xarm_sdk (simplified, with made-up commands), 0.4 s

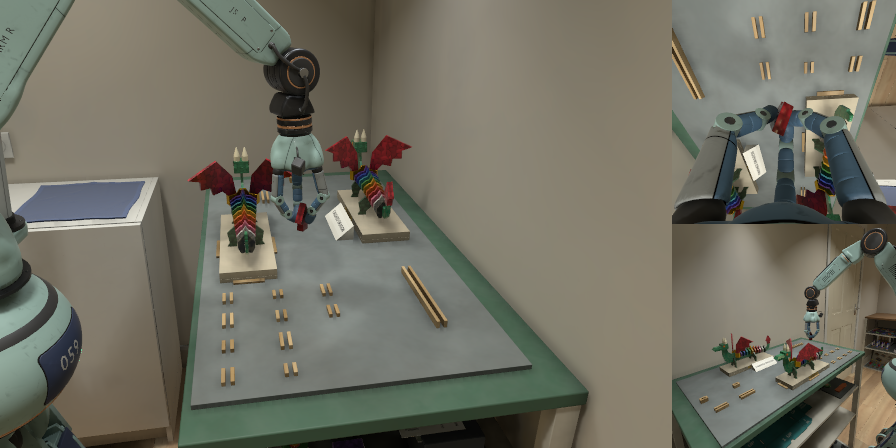R 466 156 154, 4 -2 -100, -86 51 -4, 8, tips 0 -16 147, 7 7 145, -7 7 144. Base. Camera 425 -735 514, 11 91 -39, 99 -11 1
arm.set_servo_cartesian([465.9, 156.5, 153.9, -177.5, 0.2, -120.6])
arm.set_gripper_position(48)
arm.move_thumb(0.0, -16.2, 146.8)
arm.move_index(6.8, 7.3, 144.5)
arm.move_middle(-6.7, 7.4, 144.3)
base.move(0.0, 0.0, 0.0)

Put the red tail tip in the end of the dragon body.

arm.set_servo_cartesian([413.7, 167.9, 152.8, -177.4, 0.3, -103.6])
arm.set_gripper_position(0)
arm.move_thumb(0.0, -4.2, 141.2)
arm.move_index(-0.6, -0.6, 138.8)
arm.move_middle(0.6, -0.5, 139.3)
base.move(-0.1, 0.0, 0.0)
